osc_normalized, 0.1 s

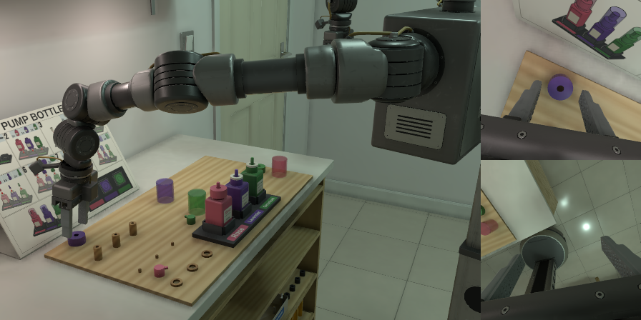R 489 -311 298, 0 0 -100, 0 -100 0, 110. L 634 580 54, 13 6 -99, 43 -90 0, 55. Base. Camera -285 1118 595, 59 -72 -36, -77 -63 0

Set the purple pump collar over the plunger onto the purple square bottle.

[0.000, 0.000, 0.000, 0.000, 0.000, 0.000, -1.00, -0.003, 0.005, -0.035, 0.000, 0.000, 0.000, 0.00, 0.000, 0.000, 0.000]
